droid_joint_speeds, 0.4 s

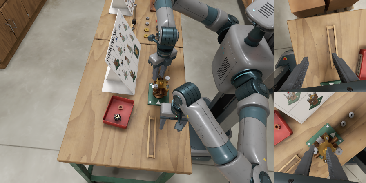R joints 114 2 -88 91 -66 92 -34, 492 122 176, 0 0 -100, -82 -57 0, 34. L joints 111 69 -82 119 111 -110 -39, 451 396 171, 0 0 -100, 100 -6 0, 67. Torso joints 571. Base. Camera 633 735 944, -4 -56 -83, -100 -2 6

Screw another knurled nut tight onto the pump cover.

[-0.12, 0.49, 0.06, 0.58, -0.08, 0.02, -0.59, 0.73, 0.00, 0.01, 0.00, 0.00, 0.00, 0.00, -0.01, 0.48, 0.000, 0.000, 0.000, 0.000]
